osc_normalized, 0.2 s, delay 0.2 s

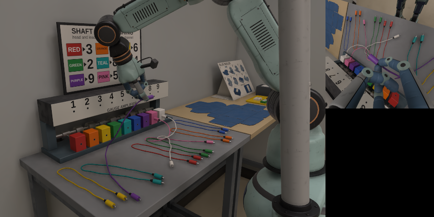R 410 133 1097, -9 -49 -87, 13 86 -49, 14, tips 0 28 100, 9 0 142, -8 0 142. Base. Camera -174 737 1295, 62 -74 -27, -77 -64 1

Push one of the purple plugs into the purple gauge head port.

[0.074, -0.237, -0.045, -0.014, 0.085, 0.371, 1.00, 0.000, 0.000, 0.000, 0.000, 0.000, 0.000, 0.000, 0.000, 0.000, 0.000, 0.000, 0.000]
